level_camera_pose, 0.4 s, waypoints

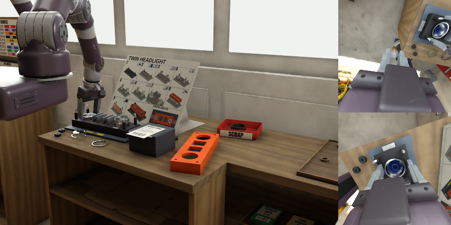R -334 411 1458, -20 96 19, 67 0 74, 67. L -510 304 1483, 1 100 1, 84 0 -54, 24. Base. Camera 470, 0 27 96, 100 1 0
R416603614480596519567500574067 L373576621501600501584500446024 B500500500

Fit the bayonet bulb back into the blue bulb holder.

R416599614 L373576621501600501584500446022
